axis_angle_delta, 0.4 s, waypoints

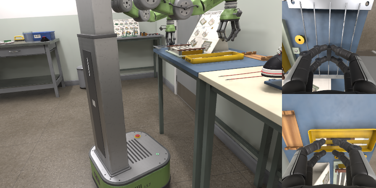R 517 -286 935, 1 0 -100, -94 35 -1, 17, tips 18 -16 146, 18 17 146, -18 16 147, -18 -16 147. L 602 307 861, 0 0 -100, 35 94 0, 5, tips 18 10 145, 18 -11 146, -18 -10 145, -18 11 145. Base. Camera -446 -997 1055, 46 81 -35, 86 -51 -6

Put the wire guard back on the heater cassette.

right position: 0.0 0.0 0.0; gripper: 1.7; thumb: 0.0 0.0 0.0; index: 0.0 0.0 0.0; middle: 0.0 0.0 0.0; ring: 0.0 0.0 0.0
left position: -0.8 -2.4 5.9; rotation: -0.02 0.04 1.00 8.1; gripper: 0.0; thumb: 0.0 -3.0 -1.9; index: 0.0 4.1 -3.0; middle: 0.0 4.1 -2.9; ring: 0.0 -4.1 -3.0
base: 0.0 0.0 0.0
